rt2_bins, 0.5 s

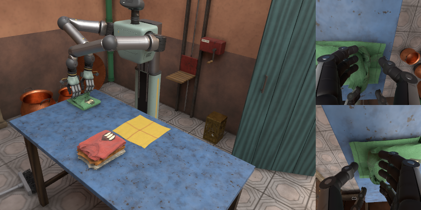R 424 -149 873, 24 0 -97, 3 100 0, 42, tips 0 -30 145, 23 29 146, 0 29 147, -23 29 146. L 537 -144 875, 4 -7 -100, -2 -100 7, 42, tips 0 30 145, 23 -29 146, 0 -29 147, -23 -29 146. Base. Camera 1437 1307 1716, -70 -53 -48, -63 77 6

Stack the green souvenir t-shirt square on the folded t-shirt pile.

0 128 128 139 128 128 128 170 128 128 128 128 128 128 128 128 128 128 128 128 128 128 140 128 128 128 169 128 128 128 128 128 128 128 128 128 128 128 128 128 128 128
